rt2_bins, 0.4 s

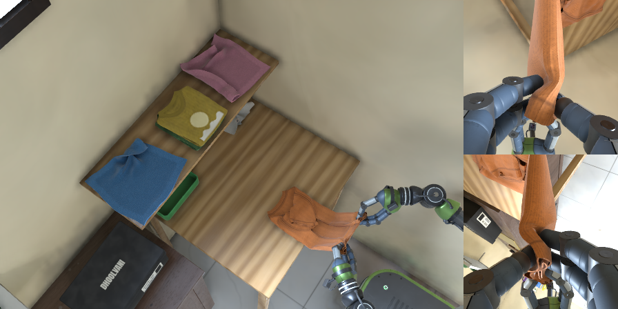R 406 -83 942, 41 70 -59, -82 -1 -58, 0, tips 0 -5 146, 12 7 147, -12 7 147. L 405 43 941, 38 -75 -54, 81 0 58, 0, tips 0 7 146, 12 -6 147, -12 -6 147. Base. Camera 413 552 2493, 29 -34 -90, -81 -58 -4

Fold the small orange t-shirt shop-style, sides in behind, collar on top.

0 145 128 137 128 151 128 255 128 128 128 128 128 128 128 128 128 145 128 137 127 152 128 255 128 128 128 128 128 128 128 128 128 128 128 128
